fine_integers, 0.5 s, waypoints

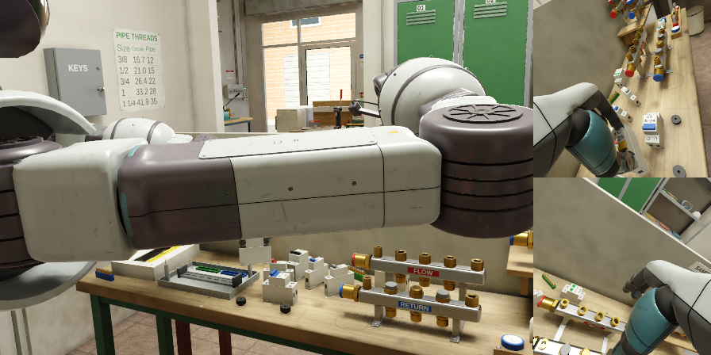R 811 -331 1183, 0 -1 -100, 100 0 0, 119, tips 21 -14 152, 30 130 154, 6 130 155. L 724 64 1038, -1 0 -100, -73 68 1, 22, tips 22 -30 153, 23 -89 154, 9 -56 79. Base. Camera -168 -745 1421, 75 64 -19, 64 -77 -5
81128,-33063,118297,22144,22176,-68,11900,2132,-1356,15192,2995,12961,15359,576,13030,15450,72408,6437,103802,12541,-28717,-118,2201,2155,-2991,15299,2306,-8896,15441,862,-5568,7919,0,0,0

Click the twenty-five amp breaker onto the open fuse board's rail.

81132,-33091,118249,22143,22174,-76,11900,2125,-1353,15192,2996,12954,15362,572,13023,15453,72389,10279,102299,17638,-25917,-72,649,2455,-5291,14699,2549,-6707,14856,862,-5568,7819,-2,2,1
